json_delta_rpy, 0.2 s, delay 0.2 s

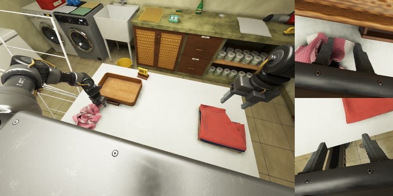R 420 -271 401, 0 1 -100, -8 -100 -1, 70. L 425 480 19, 0 2 -100, -8 -100 -2, 41. Base. Head 15 58. Camera 116 17 790, 51 14 -85, 26 -97 0

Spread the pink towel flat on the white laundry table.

{"left": {"grip": 0.31}}
